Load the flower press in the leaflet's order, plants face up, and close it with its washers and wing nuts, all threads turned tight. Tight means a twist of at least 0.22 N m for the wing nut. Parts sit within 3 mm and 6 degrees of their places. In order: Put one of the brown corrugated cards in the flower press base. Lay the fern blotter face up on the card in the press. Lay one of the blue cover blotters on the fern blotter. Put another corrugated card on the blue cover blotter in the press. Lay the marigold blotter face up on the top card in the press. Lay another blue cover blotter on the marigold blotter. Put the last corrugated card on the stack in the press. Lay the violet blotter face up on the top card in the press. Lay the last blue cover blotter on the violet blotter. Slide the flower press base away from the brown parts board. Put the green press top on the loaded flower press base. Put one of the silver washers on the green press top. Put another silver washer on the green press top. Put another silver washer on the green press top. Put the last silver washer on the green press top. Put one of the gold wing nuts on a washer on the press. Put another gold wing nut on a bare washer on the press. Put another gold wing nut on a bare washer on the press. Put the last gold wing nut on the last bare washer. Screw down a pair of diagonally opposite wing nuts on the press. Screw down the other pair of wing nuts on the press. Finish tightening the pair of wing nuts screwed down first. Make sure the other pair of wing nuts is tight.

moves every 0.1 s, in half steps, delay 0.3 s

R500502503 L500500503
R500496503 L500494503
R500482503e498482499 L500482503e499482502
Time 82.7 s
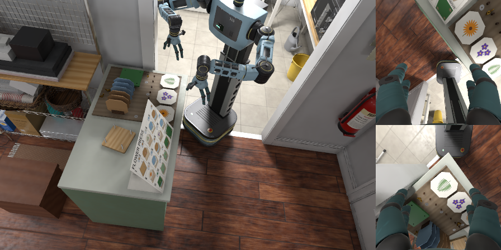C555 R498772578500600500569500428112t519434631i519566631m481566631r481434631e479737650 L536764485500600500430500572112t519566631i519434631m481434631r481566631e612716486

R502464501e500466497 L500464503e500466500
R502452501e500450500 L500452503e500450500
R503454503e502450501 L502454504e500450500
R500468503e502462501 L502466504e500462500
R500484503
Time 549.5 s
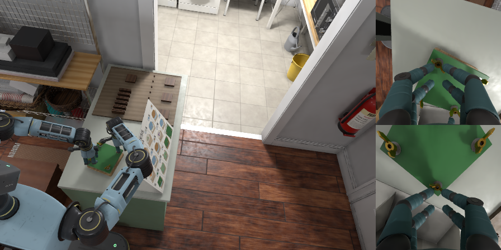C555 R435810419499600501459499591013t519484631i519513628m481516631r481485631e472728357 L400812400500600500488500599015t518515631i519484631m481485631r481516631e332725388

Rt500497500i500510505m500503500r500497500 L500498500500496500500t500503500i500497500m500497500r500503500
R499512490i500511505 L499498502500482500500
R500504492i500512506 L499498504500468500500t500503500
R500494492i500513506 L498492507500460500500
R498484494i500513505 L498484507500460500500
R499484496 L497470505500470500500
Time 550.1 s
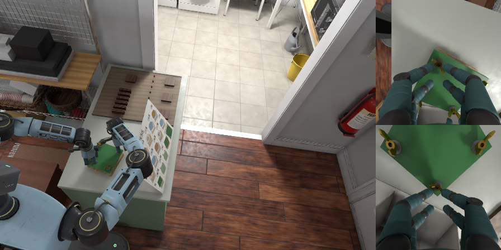C555 R434810419498600501456498590014t519483631i519513629m481517631r481483631e473728357 L400812400500600500484500599017t518517631i519483631m481483631r481517631e332725388

Ri500498498 L496462501
Ri500494497 L497464497
R499494496 L499472496
Ri500496498
Ri500498499 L499492498
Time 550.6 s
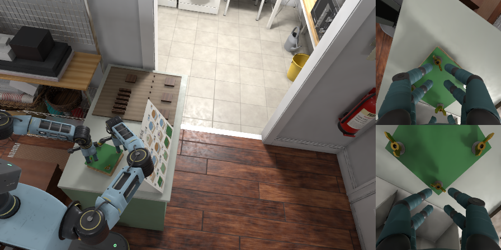C555 R434808418499600500456500590028t519481631i519525634m481519631r481482631e473726357 L400808402500600500461500592021t518519631i519481631m481482631r481519631e330723389

hold
hold
hold
hold
hold
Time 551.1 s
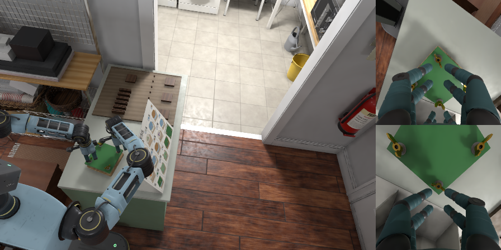C555 R434807418500600500456500590022t519481631i519519631m481519631r481482631e473726357 L400805402500600500460500592021t518519631i519481631m481482631r481519631e330722389

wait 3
R497502497499502498500t500502499i500496499m500497499r500504499 L499508498500502500500t500497499i500504499m500505498r500496499
R497504497t500512496i500482494m500483494r500518493 L499516496500508500500t500488496i500517494m500518493r500484494
R497506497501498497500t500504499i500494498m500494498r500507498 L500520494500530500500t500495499i500508498m500508498r500493498
R497504499502494499500t500513495i500481491m500481491r500520491 L501516489502552499500t500488495i500518492m500518492r500482492
R497508499t500496502i500507503m500507503r500492503 L501516489502548499500t500505502i500493503m500492503r500506503
R499514498500496500500m500508504r500491504 L501516491
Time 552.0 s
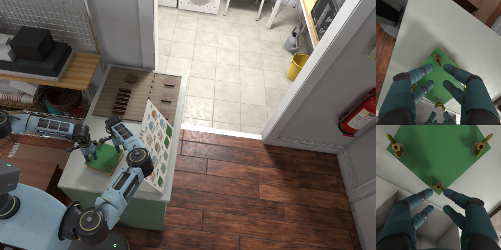C555 R434807418500600500457500590013t519485630i519514630m481514629r481486630e473726357 L400806401500600499461500592012t518515630i519486630m481487630r481514630e330722389

R499522498 L501522496500514500500
R501524496500506500500 L499526496500512500500m500495502
R503526489500548500500i500505502 L497524490500550500500r500502501
R504528480500594500500i500506503e505506496 L497518484500594500500
R504526474498632499500i500508504 L496510480500630500500
